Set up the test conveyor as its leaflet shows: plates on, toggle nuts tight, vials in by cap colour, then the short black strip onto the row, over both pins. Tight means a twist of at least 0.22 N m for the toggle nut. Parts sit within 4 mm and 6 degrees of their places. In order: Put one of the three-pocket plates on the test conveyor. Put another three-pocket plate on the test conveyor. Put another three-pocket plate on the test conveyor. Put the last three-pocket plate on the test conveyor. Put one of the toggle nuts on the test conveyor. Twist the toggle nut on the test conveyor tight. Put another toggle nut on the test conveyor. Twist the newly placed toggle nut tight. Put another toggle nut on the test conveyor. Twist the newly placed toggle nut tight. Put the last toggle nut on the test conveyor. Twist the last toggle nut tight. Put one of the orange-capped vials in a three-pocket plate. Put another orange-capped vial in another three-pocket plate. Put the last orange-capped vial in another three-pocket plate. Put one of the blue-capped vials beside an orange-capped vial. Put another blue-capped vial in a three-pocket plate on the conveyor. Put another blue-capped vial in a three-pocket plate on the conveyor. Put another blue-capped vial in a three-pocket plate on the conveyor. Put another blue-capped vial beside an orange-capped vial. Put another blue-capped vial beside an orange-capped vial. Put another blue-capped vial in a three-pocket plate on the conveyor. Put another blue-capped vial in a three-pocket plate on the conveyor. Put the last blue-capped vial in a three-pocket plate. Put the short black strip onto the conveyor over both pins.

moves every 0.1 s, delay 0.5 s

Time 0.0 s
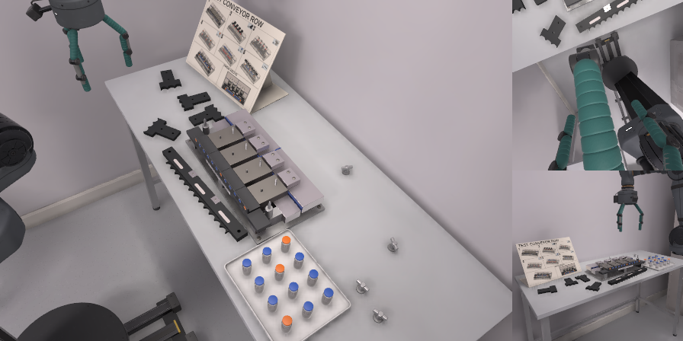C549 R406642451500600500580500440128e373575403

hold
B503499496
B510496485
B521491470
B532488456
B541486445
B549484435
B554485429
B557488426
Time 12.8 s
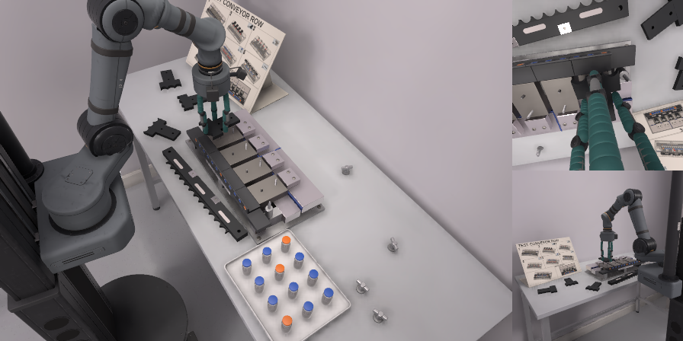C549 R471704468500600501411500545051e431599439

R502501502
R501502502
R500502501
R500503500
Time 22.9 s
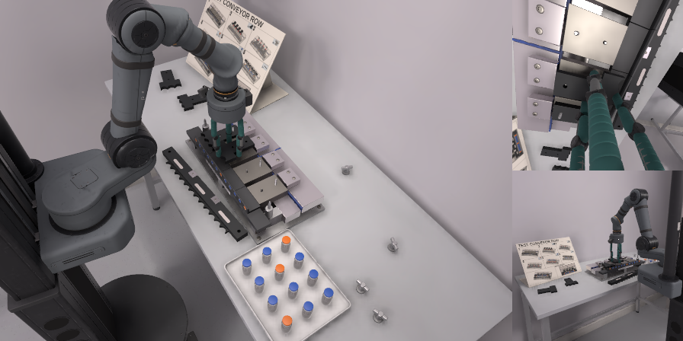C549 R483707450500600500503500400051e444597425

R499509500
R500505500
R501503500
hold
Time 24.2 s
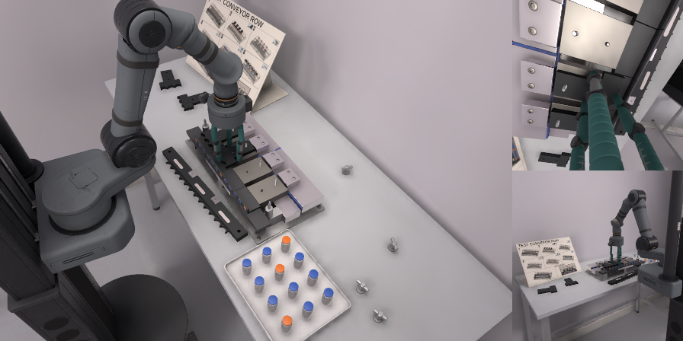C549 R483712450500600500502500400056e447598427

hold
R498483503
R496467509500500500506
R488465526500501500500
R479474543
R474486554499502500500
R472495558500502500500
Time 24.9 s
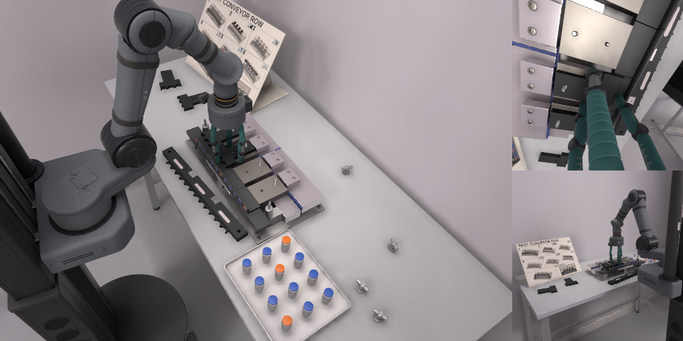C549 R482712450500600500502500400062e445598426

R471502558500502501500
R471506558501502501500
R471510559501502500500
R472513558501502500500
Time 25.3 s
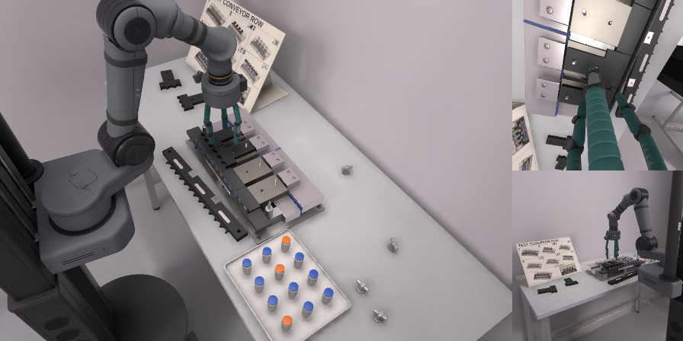C549 R477699463501600500501500400068e437597431

R472516557501502500500
R473518556501502500500
R472520556501502500500
R474523554502502500500
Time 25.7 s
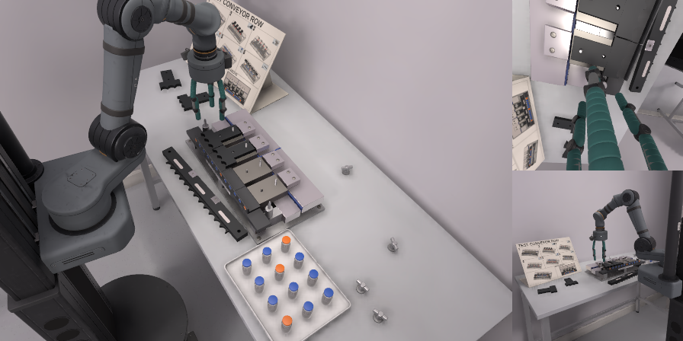C549 R465700488500600499498499400068e434601447

R477526548502502500500
R480527541
R485527531
R492524519502501499500
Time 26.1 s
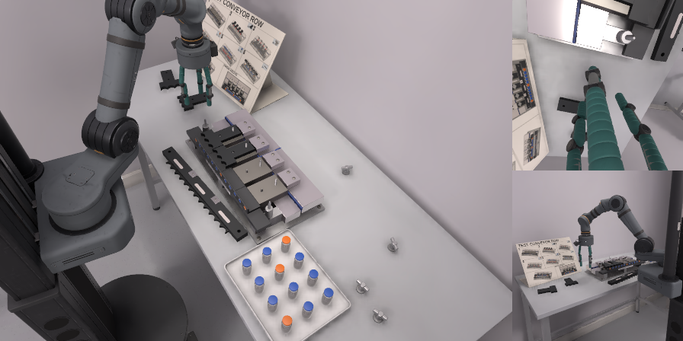C549 R453706512500600498494498400068e431612466

R497514509
hold
hold
hold
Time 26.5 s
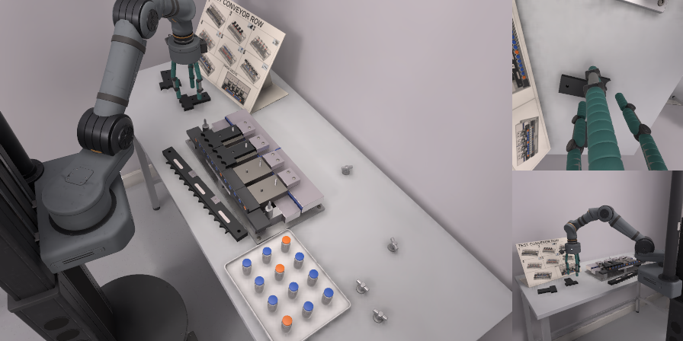C549 R443717531499600498492498400068e428625480

R501511501500499500500
R502520501
R502518501
R501510500
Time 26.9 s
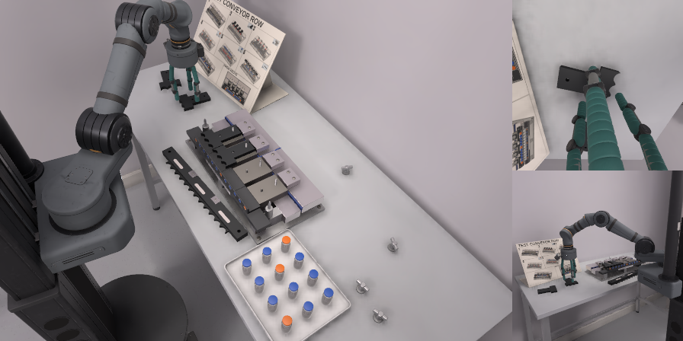C549 R442722534500600500491500400068e427627482

R500504499
hold
hold
R500500501500500500460
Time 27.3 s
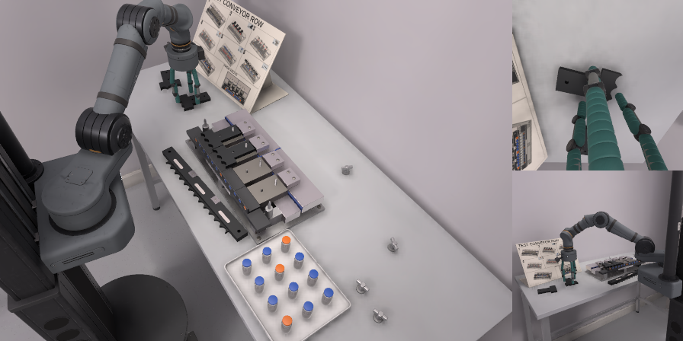C549 R442728535500600499492499400068e428630484

R500500500500500500460
R500500500500500500460
R500500500500500501460
R500500500500500500460
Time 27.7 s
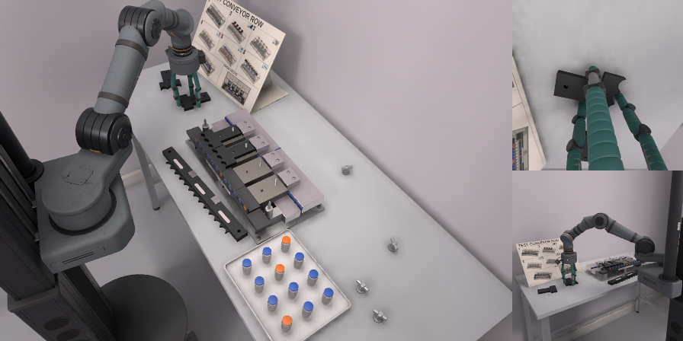C549 R442729535500600500492500400068e428631484

R500500500500500500490
R500500500500500500490
R500500500500500500490
hold
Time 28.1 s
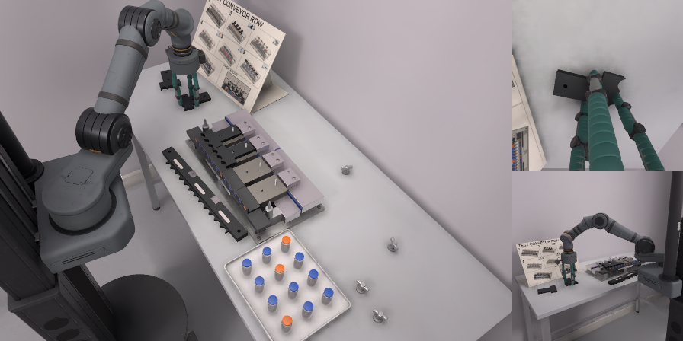C549 R442729535500600500492500400052e428631484

hold
R501484498
R503466494
R508454484500499500500
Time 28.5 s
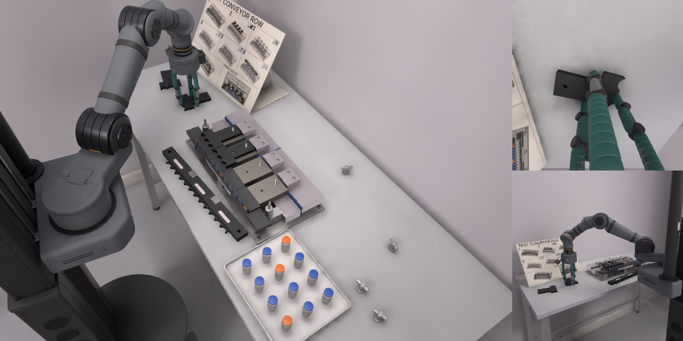C549 R442729535500600500492500400052e428631484

R514453473
R520458462500499501500
R523466454499499501500
R525474449499498501500
R526480448498498500500
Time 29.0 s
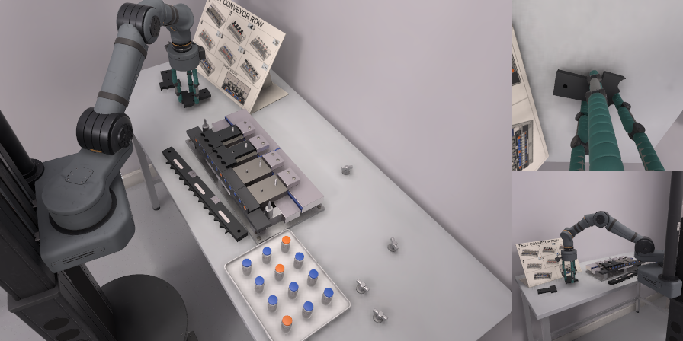C549 R443720533500600500492500400052e428623479

R528484446498498500500
R528488445e506483464
R528492444499499500500
R528494443499498500500
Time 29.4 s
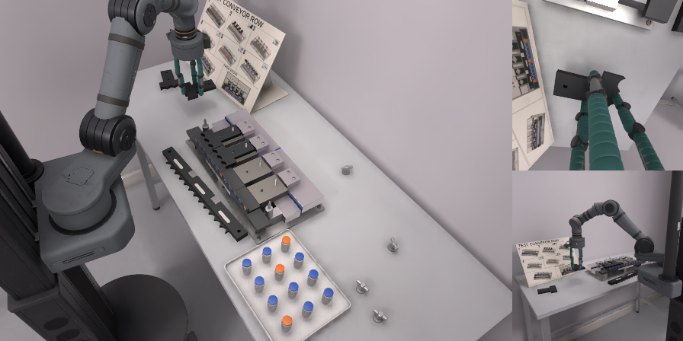C549 R452704516500600502494502400052e431609462

R528496443498498500500
R529499444498498500500
R529501444
R529503444499499501500
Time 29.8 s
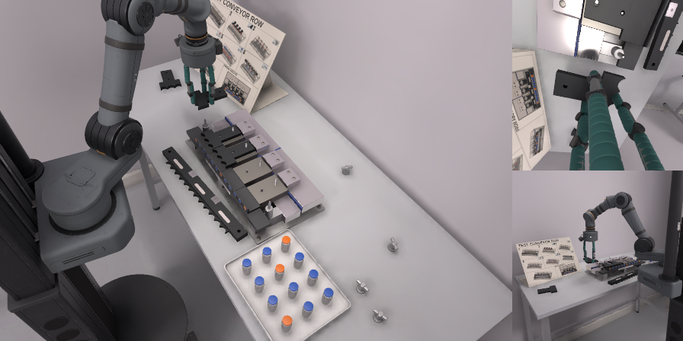C549 R463697493500600501497501400052e434601445

R528505445500498500500
R527507445
R524509450499499500500
R521511457
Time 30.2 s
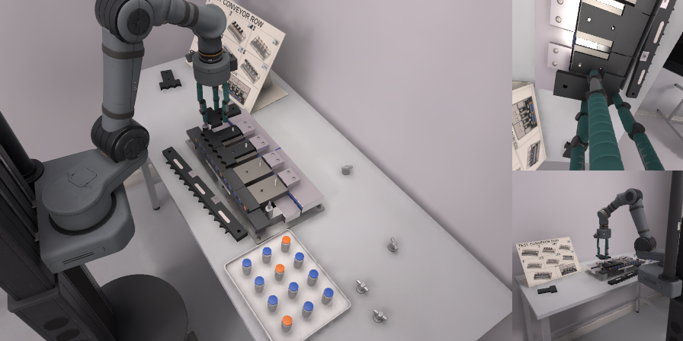C549 R475696470500600500500500400052e438597431

R517513467
R512514477
R506509488
hold
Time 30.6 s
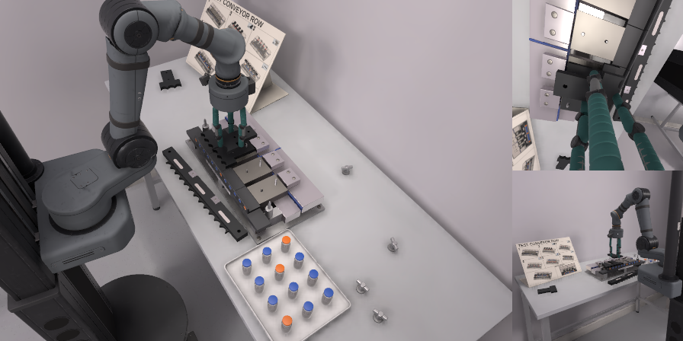C549 R487699446500600501502501400052e444596419

hold
hold
R500501500
R499503500
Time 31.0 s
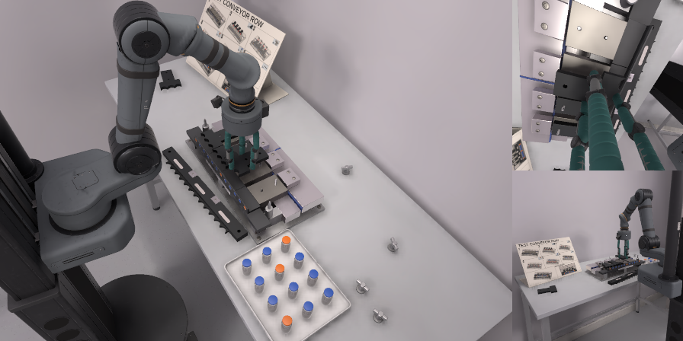C549 R493705433499600500502500400051e449597416

R499505501
R500506501
R500504500
hold
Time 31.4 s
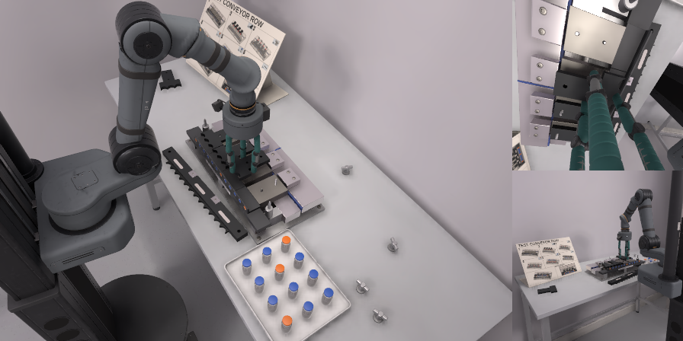C549 R493705433500600500502500400052e449597416

hold
hold
R500505500
R500510500
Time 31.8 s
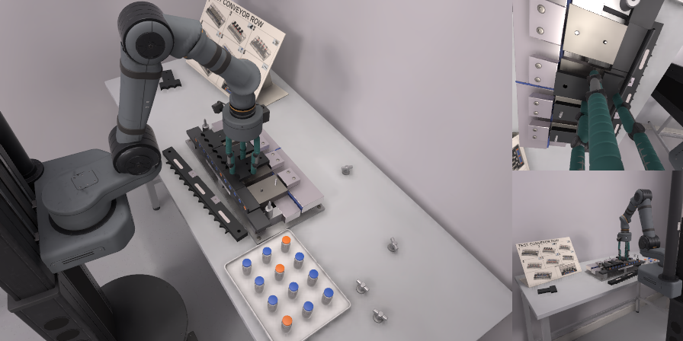C549 R493707433500600500502500400051e450597417

R500510500
R500508500
R500506500
R500504500
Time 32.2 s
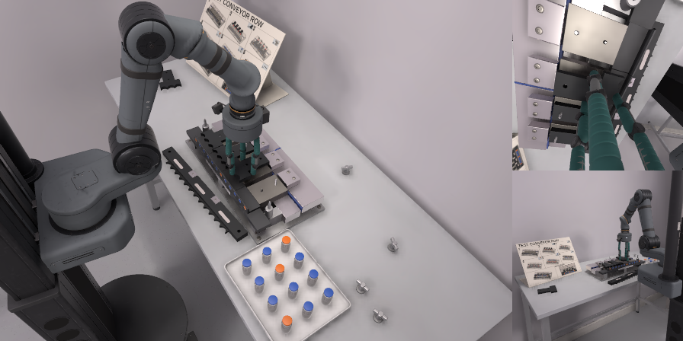C549 R493708433500600500502500400051e451597417

hold
hold
hold
R500500500500500500510
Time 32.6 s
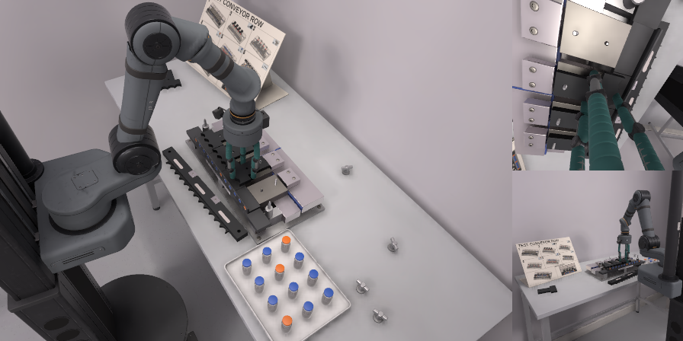C549 R493712433500600500502500400051e453598418

hold
hold
hold
hold
hold
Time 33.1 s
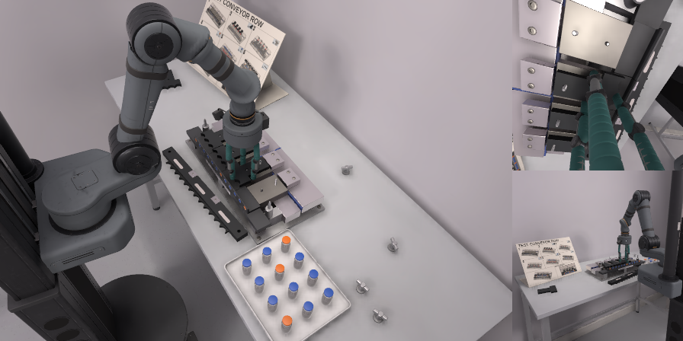C549 R493712433500600500502500400051e453598418

hold
hold
R498483504500499500500
R494467512501498500478
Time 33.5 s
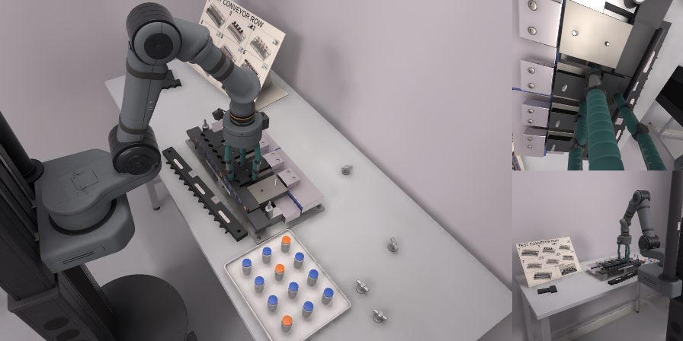C549 R493712433500600500502500400062e453598418

R484466530501496500500
R475476546502493500500
R470485557502491500500
R468491560503491500500
R468496559504490500500
R468499559504489500500
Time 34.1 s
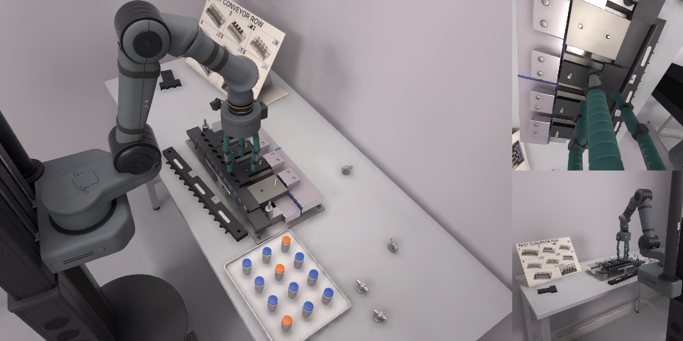C549 R490702439500600501505501400057e446596418

R469501559504489499500
R469502559505488499500
R469503559505487499500
R469504558505487498500
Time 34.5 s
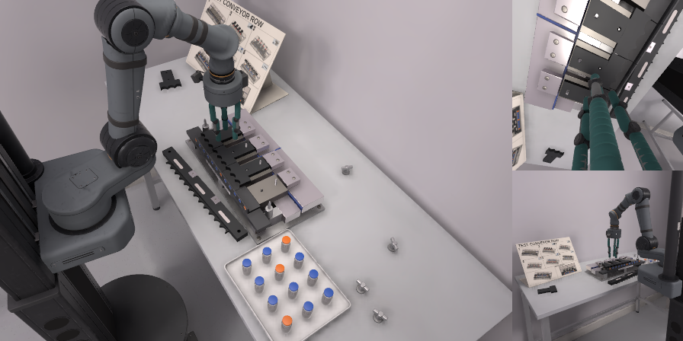C549 R477697463501600505519505402040e438596426

R469506559505487498500
R469507558505487498500
R469508559506487497500
R469508559506487497500
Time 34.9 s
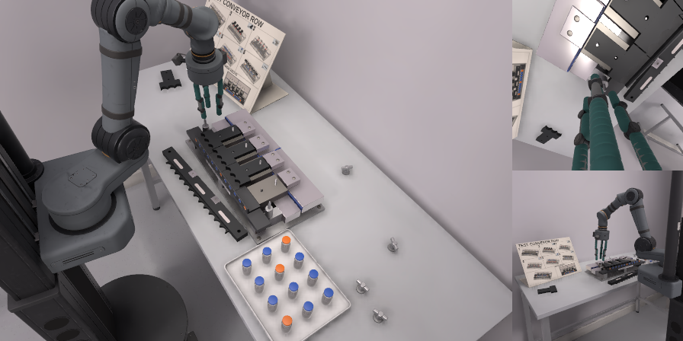C549 R464698489501600510536509407040e434598438

R469509558505488497500
R470510558505488497500
R471512558505488497500
R471513559505489497500
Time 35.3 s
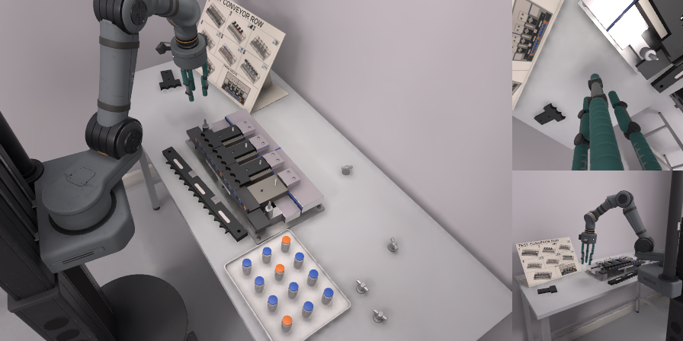C549 R451701514502599516554513417040e429603453

R471514558505490497500
R470516557505490497500
R473518552504492497500
R478519546504494498500
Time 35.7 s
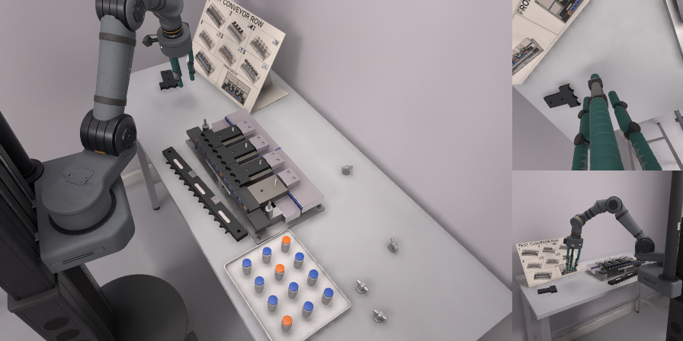C549 R437705539502598521568514428040e423612470

R485519536503495498500
R491518525503497499500
R496512513
hold
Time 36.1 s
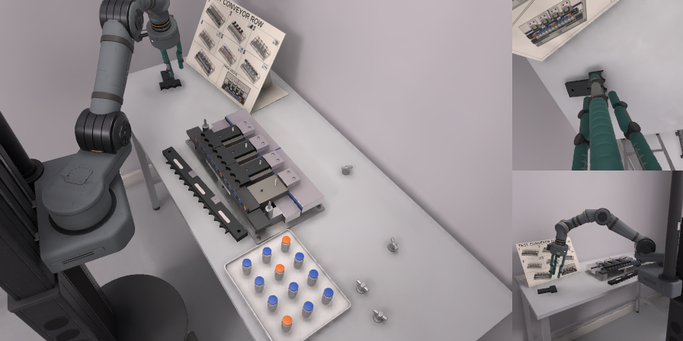C549 R424712562503597526578514439040e416630486

hold
hold
R501505500
R501509499501500500500
